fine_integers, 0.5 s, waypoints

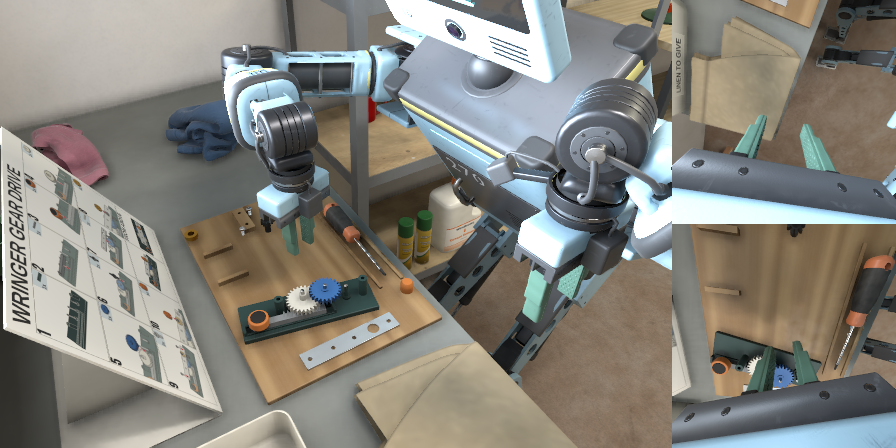R 473 -72 895, 0 0 -100, -97 -26 0, 25. L 364 310 1027, 0 0 -100, -100 0 0, 48. Base. Camera 766 516 1466, -41 -66 -64, -83 56 -4
47267,-7233,89479,-24894,19099,24,2516,36377,31043,102673,22202,-22164,22,4803,0,0,0

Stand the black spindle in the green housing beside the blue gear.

46299,-22328,88333,-25512,18328,46,2516,36363,31048,102667,22205,-22167,20,4803,-12,23,2
